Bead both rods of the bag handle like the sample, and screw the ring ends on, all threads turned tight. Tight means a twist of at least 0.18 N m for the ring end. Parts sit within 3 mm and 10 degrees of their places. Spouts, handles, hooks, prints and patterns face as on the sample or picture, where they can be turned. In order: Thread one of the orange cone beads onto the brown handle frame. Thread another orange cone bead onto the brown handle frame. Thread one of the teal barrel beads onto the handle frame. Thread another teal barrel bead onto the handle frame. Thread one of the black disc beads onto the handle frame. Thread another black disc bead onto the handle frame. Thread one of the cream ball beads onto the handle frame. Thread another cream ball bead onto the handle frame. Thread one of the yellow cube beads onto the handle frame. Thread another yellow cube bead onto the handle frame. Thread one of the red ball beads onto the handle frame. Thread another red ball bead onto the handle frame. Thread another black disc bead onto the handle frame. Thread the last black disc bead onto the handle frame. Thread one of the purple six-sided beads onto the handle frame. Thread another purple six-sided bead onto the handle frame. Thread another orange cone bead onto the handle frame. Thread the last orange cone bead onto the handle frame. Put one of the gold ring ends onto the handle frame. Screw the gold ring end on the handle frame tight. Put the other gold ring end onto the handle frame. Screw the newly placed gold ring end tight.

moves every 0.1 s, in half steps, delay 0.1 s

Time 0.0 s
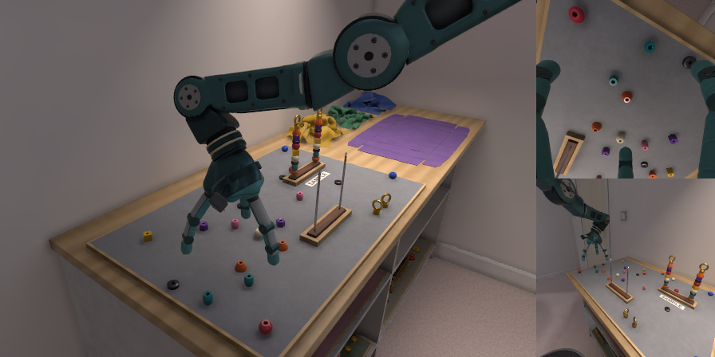C527 R489597387500600500423500563148t500416653i573542653m427542653e536518382

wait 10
Rt500506500i495497500m505497500
R500498500t500512500i490494500m510494500
Ri490494500m510494500
Rt500509500i491495500m509495500
Rt500506500i491495500m509495500
Rt500505500i491495500m509495500
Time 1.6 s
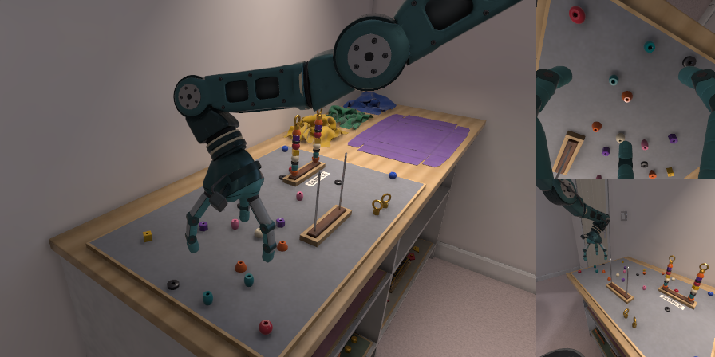C527 R489597387500600500423500563124t500429653i561535653m439535653e536518382

Rt500505500i491495500m509495500
R499500501t500507500i491495500m509495500
R498500507503504500500t500508500i491495500m509495500
R496498520507512502500t500508500i490494500m510494500
R494498532513520502500t500508500i490494500m510494500
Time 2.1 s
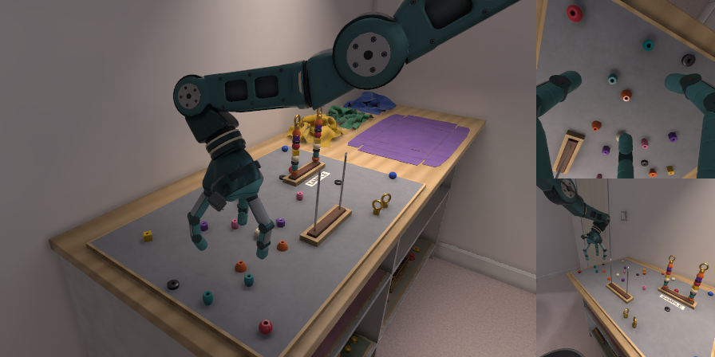C527 R489597389500600502425498566093t500441653i546526653m454526653e536518383

R493498546517526501500t500508500i490494496m510494496
R492494558521534503500t500508499i490494490m510494490
R494492569525544504500t500508500i490494487m510494487
R497490578527554506500t500511495i490494487m510494487
R501484585529560506500t500512492i490494492m510494492
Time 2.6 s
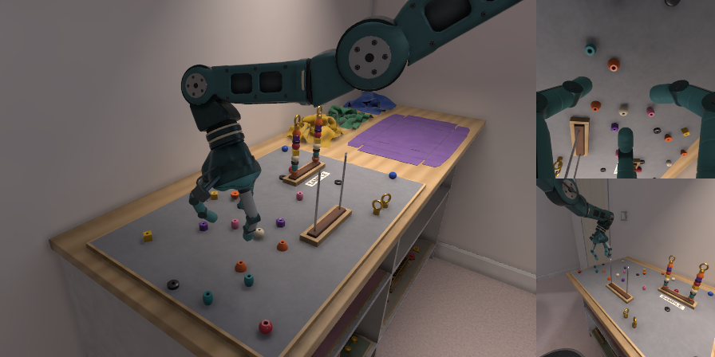C527 R487595403501598519447484583063t500452652i531518642m469518642e537519386

R507480590529568506500t500511488i491495496m509495496
R514478592529574509500t500512488i498499499m502499499
R519474590528580510500t500511492i497498500m503498500
R524470588525586513500t500508496
R529468584522590515500t500506499
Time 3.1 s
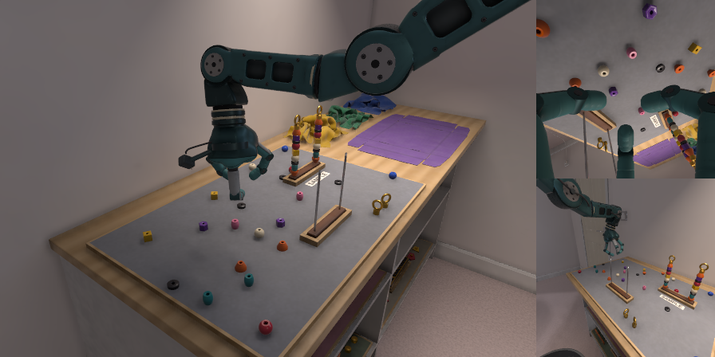C527 R490589427514591539509460591037t500471637i522513637m478513637e542522392

R532470576517592517500t500496503i497498499m503498499
R531470568514594519500t500501499i489494494m511494494
R530470561510594523500t500498499i500500499m500500499
R528470553507590526500t500505498i502501501m498501501
R523470547504586529500
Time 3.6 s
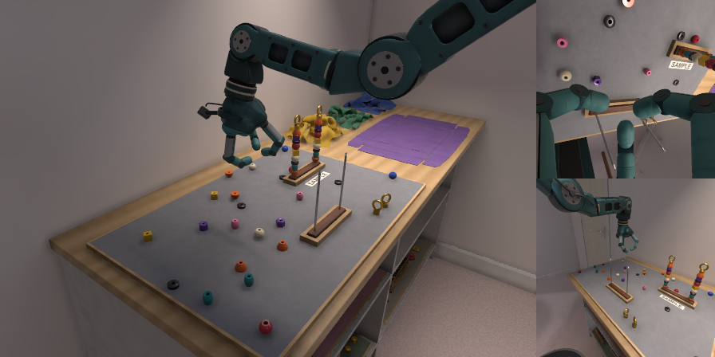C527 R499581445529590531578459547027t500472637i516509634m484509634e550525398

R517472541500582530500i503502502m497502502
R512472538497578532500
R506472534497572532500
R505472533497564532500
R501472531495556531500
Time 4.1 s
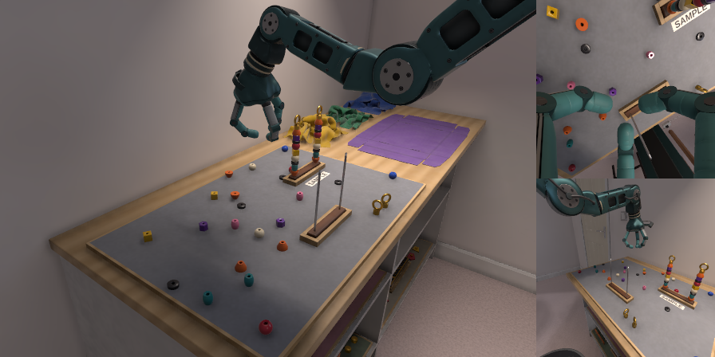C527 R502573456515598511597487477031t500476637i521512637m479512637e558529403

R500474527494548529500
R499476523496538525500
R497480518496530520500
R496484514498524515500
R498488510498516510500
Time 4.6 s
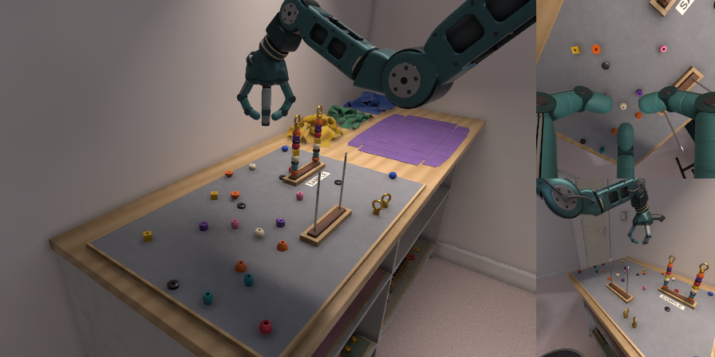C527 R501567461497600504584505447031t500476637i521512637m479512637e562530405

R501494504500508506500
hold
R500500500
hold
hold
B504500501
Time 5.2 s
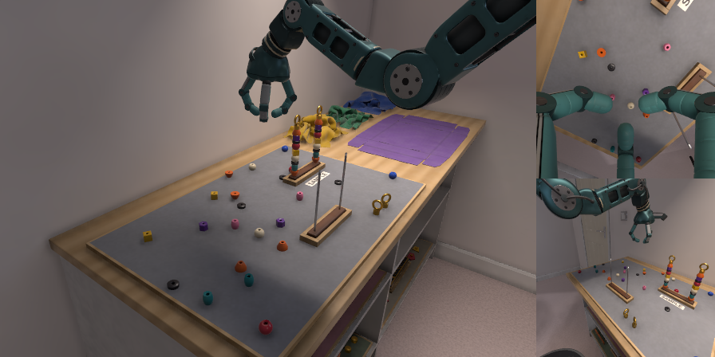C527 R501566462494600504582507444031t500476637i521512637m479512637e562530405

B515500505
B531500511
B542501516
B545501517
B536501513
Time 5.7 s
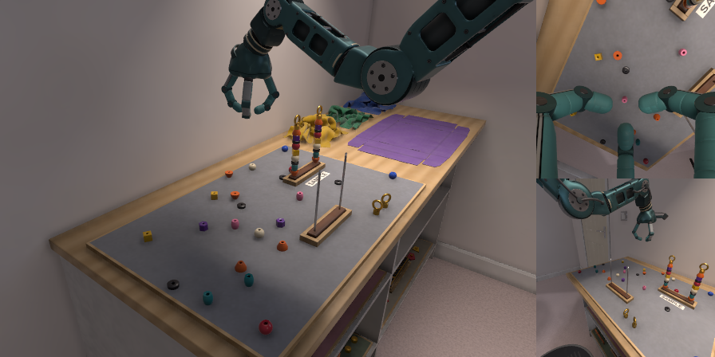C527 R484567467494600504585507447031t500476637i521512637m479512637e548530412

B520500506
hold
hold
hold
hold
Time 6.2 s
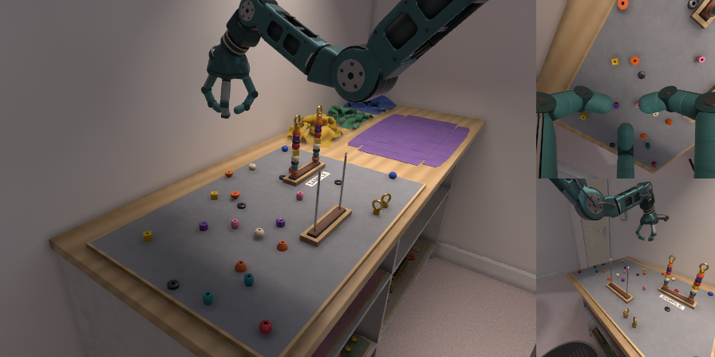C527 R480566468494600504585507448031t500476637i521512637m479512637e543530414

hold
hold
hold
hold
hold
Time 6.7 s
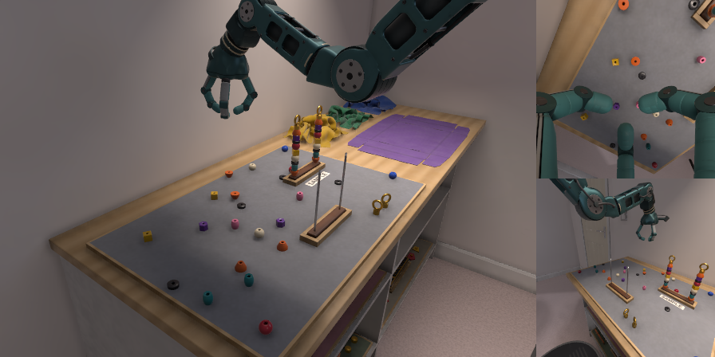C527 R479567469494600504585507448031t500476637i521512637m479512637e544530414

hold
R497504503
R496516504e500514500
R499532501e500530500
R501544499e501542499
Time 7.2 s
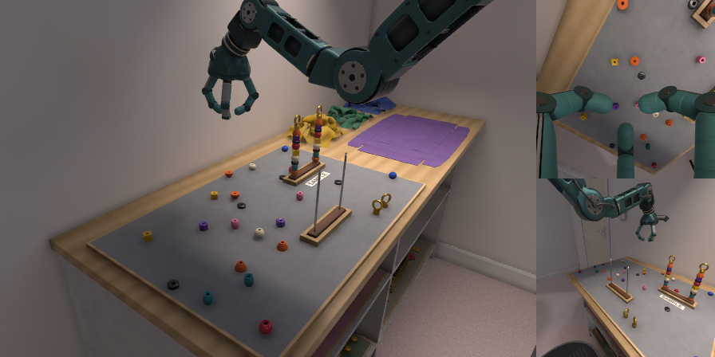C527 R479569469494600504585507448031t500476637i521512637m479512637e544531414

R503546497e501544499
R501544499e500544500
R500534500e499540501
hold
hold
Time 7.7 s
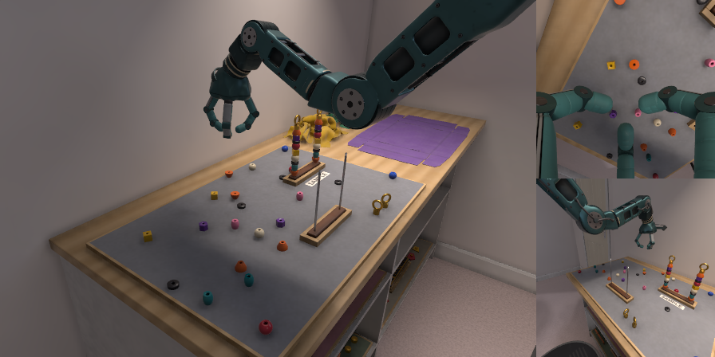C527 R479579468494600504585507448031t500476637i521512637m479512637e544543414

hold
hold
hold
R501524501
R503550503
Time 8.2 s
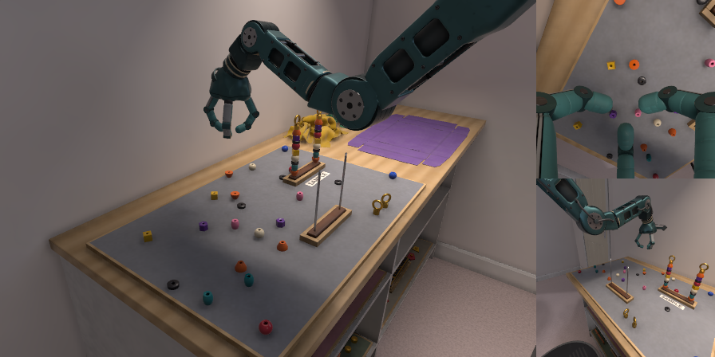C527 R479580469494600504585507448031t500476637i521512637m479512637e544543414

R504582504497500500500
R505602506496500501500
R508614506496500501500
R508614506497500503500
R504592504
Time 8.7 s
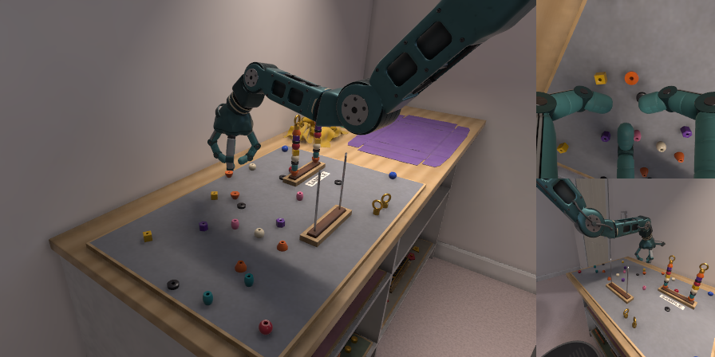C527 R481603470494600501585505448031t500476637i521512637m479512637e546544414

R503564503499500501500
R501532501
hold
hold
hold
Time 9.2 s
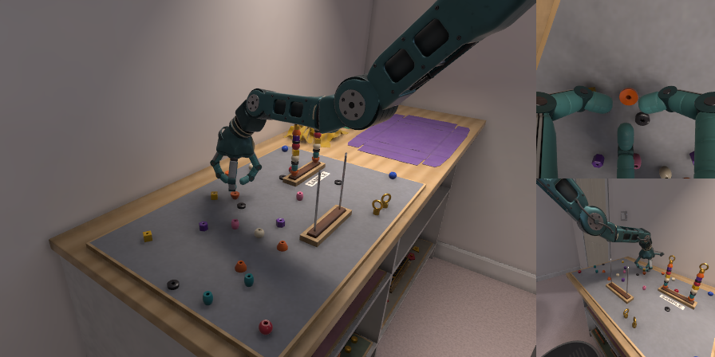C527 R481615470493600500585506448031t500476637i521512637m479512637e545543416

hold
R500516500
R500532500
R500540500
R499538501
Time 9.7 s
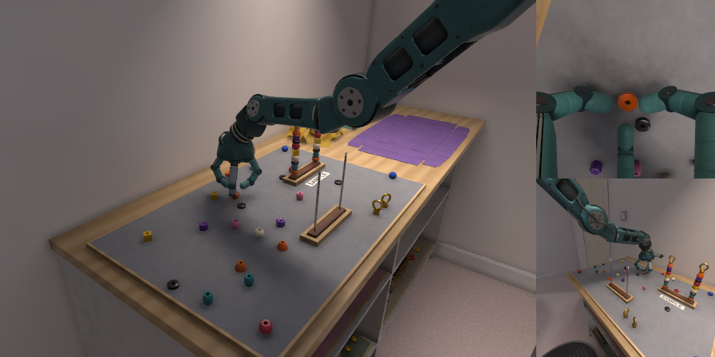C527 R481620470493600500585506448031t500476637i521512637m479512637e544541417

R500530500
R500518500
hold
hold
hold
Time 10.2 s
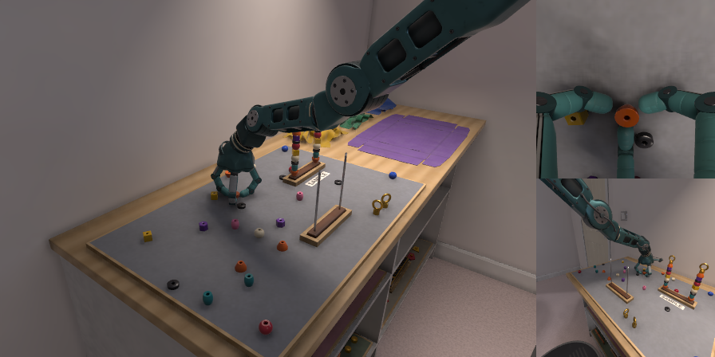C527 R481624470493600500585506448031t500476637i521512637m479512637e542538419

hold
Rt500505500i496497500m504497500
hold
Rt500502500i498499500m502499500
Rt500502499i497498498m503498498
Rt500501500i498499500m501499500
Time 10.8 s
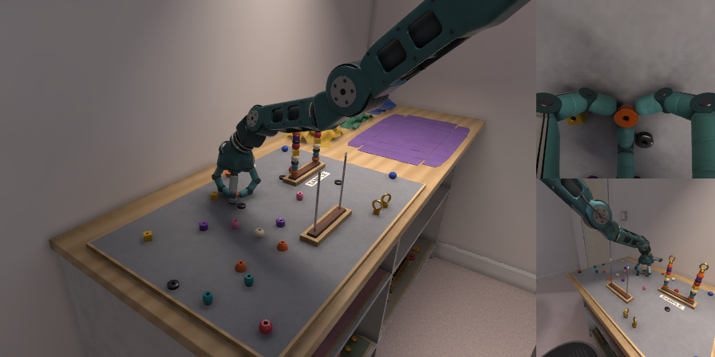C527 R481624470493600500585506448023t500480636i517510636m483510636e542538419

Rt500500499i498499499m502499499
Rt500502499i496498498m504498498
Rt500502498
R500490500t500503499i496498498m504497498
R500474500
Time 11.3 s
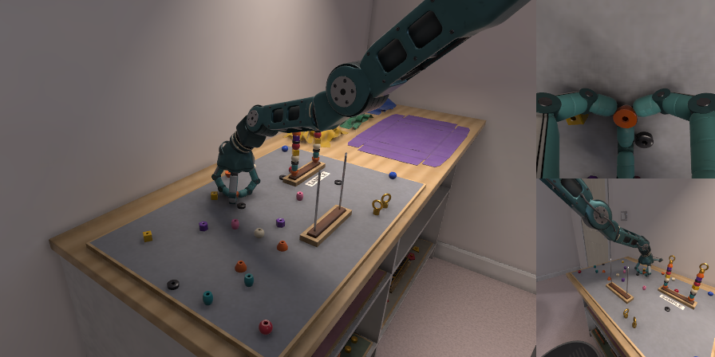C527 R481624470493600500585506448020t500481635i515509635m484509636e542539419

R507460493500496500500
R524454479500492500500
R542448463500488500500
R556440448500486500500
R563436441500484500500
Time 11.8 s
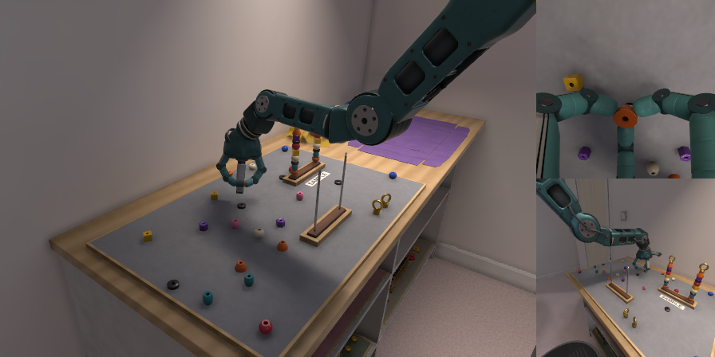C527 R488611463493600500589506454020t500481636i515509635m484509636e554551408

R568434437500482500500
R569432436499482499500
R569432436499482499500
R569434436499482499500
R569434436499482499500
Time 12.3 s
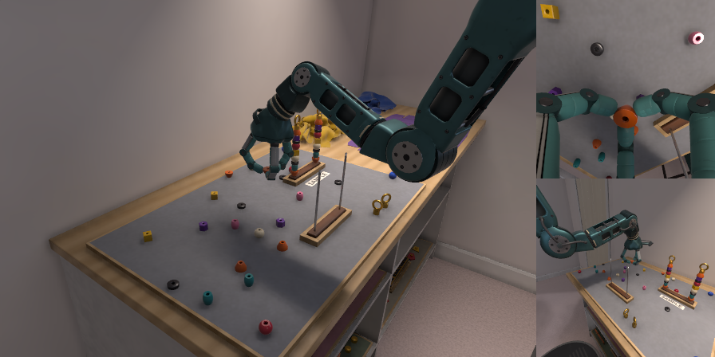C527 R505595449493600500594507467020t500481636i515509635m484509636e566559397

R569434436497482500500
R569434436497480500500
R568436437497482497500
R565442440497484497500
R554458449499486499500
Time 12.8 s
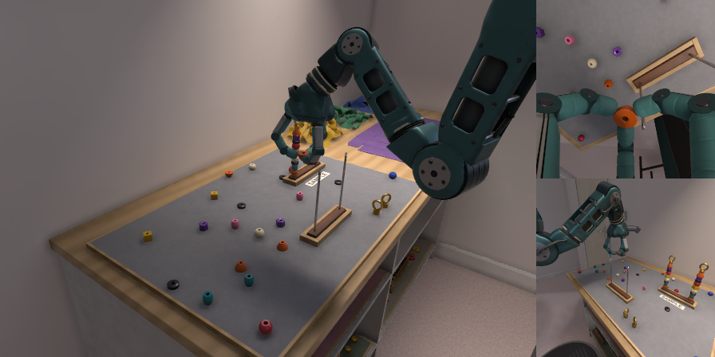C527 R522579432493600498598507482020t500481636i515509635m484509636e575562389

R533486471499488499500
R513504488
R503508497
hold
hold
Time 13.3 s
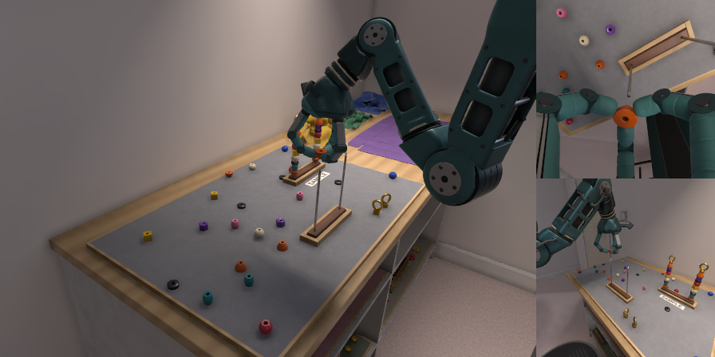C527 R529576426494600497599506489020t500481636i515509635m484509636e578563385

hold
R500514500499500501500
R501526501
R501528501499500501500
R501522501
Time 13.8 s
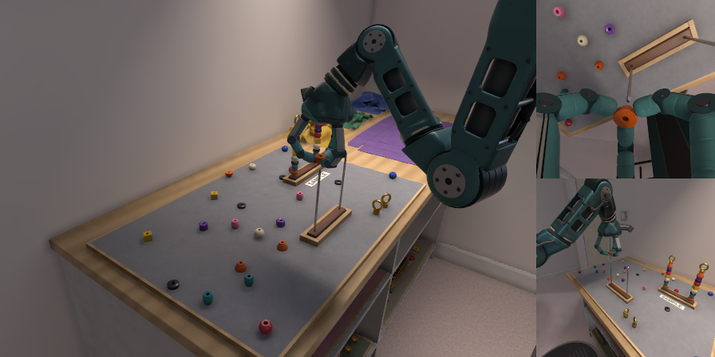C527 R529579427493600496599506489020t500481636i515509635m484509636e579563384

R500518500
R500516500m504497497
R500518500
R500522500
R500532500
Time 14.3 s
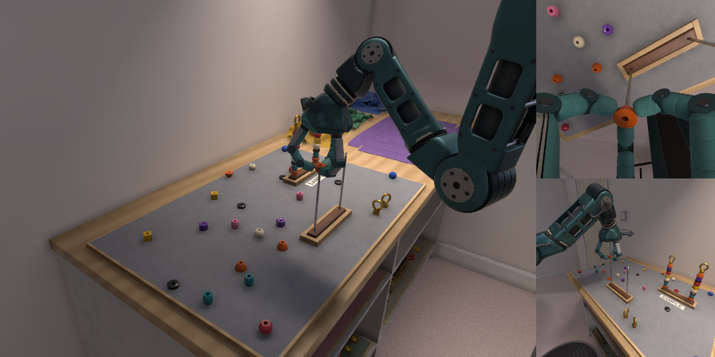C527 R529585427493600496599506489019t500481636i515509635m485509635e582563380

R500544500
R500564500
R501576499
R500570500501500501500m503497498
R500554500
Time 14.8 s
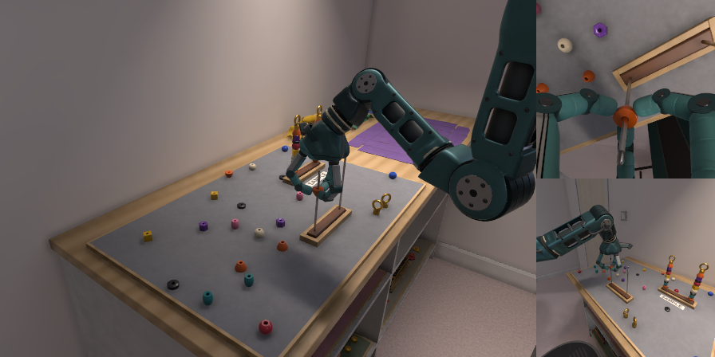C527 R529601427493600496599507489019t500481636i515509635m485509635e586563374

R500530500
hold
R500500500
hold
Rt500501499i498498499m502498499
R500498500i499499500m501499500
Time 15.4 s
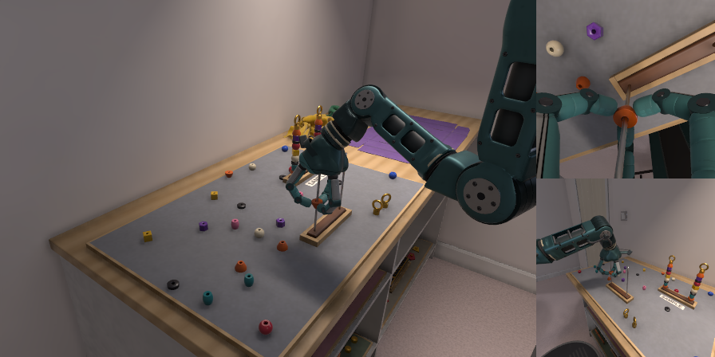C527 R529605427493600496599507489019t500481636i515509635m485509635e587563373

R500494500t500499500i501500500m499500500
R499484501t500499500i501501500m499501500
R494472502500498500500t500498500i502501499m498501499
R473468508503496500500t500497500i502501500
R448470517506494500500t500494500i505503500m495503500
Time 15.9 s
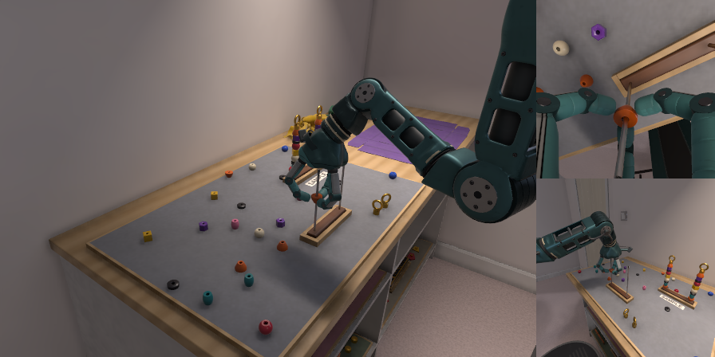C527 R528601427492600497599507490023t500479636i517510636m483510636e586563374

R423472525506494500500t500489501i510506500m490506500
R407470531508492501500t500487505i515509507m485508508
R400468535508490501500t500485513i513507512m488507512
R400468535508490501500i509505511m491505511
R403468538508492501500i505503508m494503508
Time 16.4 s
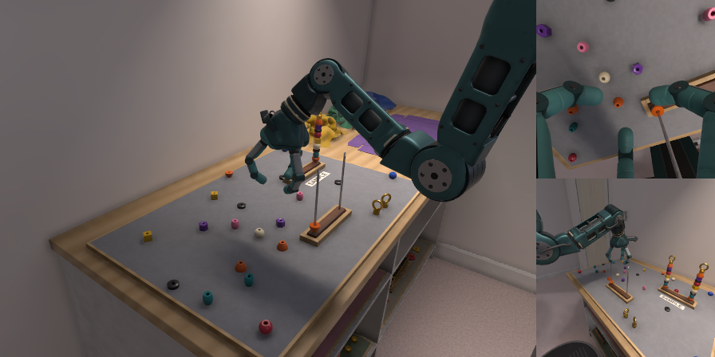C527 R504592435493600503600507498061t500460647i534520646m467519646e570561391

R408466544510492502500
R413464556510490502500t500499501m498501502
R422464566508490503500
R434464577508490503500
R450464585510490502500
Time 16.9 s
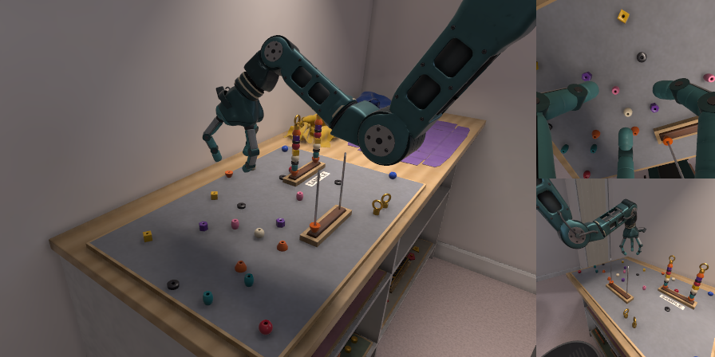C527 R482583451491599510599508507067t500458650i536521650m463521650e551551405

R465464593510492502500
R476466599510492502500
R488468604510490502500
R497468605510490502500
R501470606508490501500
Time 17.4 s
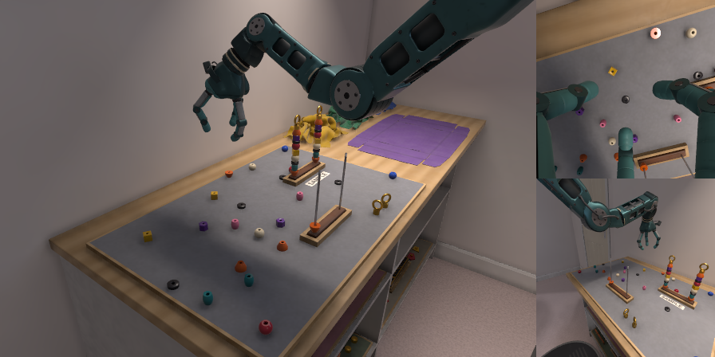C527 R476575474489598517598508516067t500458650i536521650m463521650e544540419

R501472603508490501500
R501476598510492502500
R502482587508494501500
R501498555506494500500
R500510524504496502500
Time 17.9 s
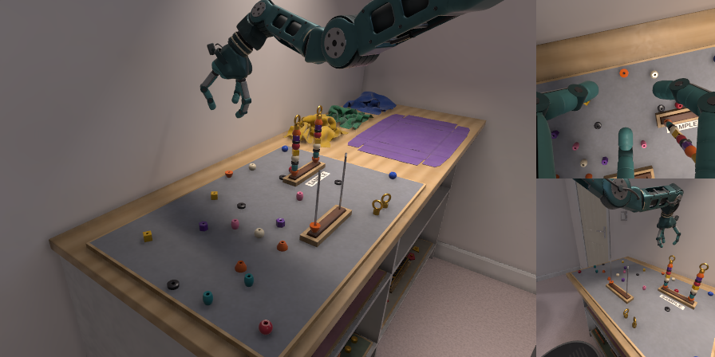C527 R476569500487596523597507524067t500458650i536521650m463521650e540518437

R501516504
hold
R500500500
hold
R500500500
R500508500e500506500
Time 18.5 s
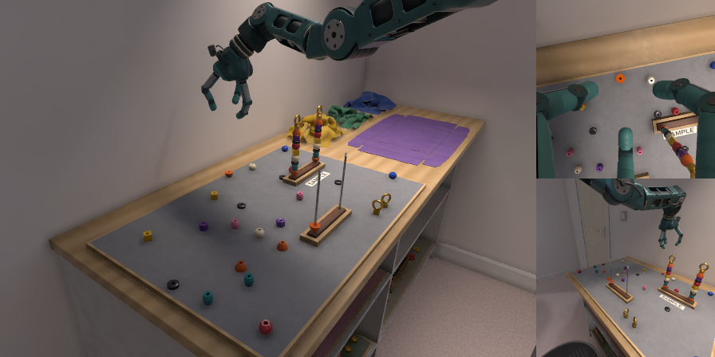C527 R476571501487596524597507524067t500458650i536521650m463521650e540518438

R500518500e500518500
R499530499e500532500
R499540499e500540500
R500552500e500540500
R500550500e500540500
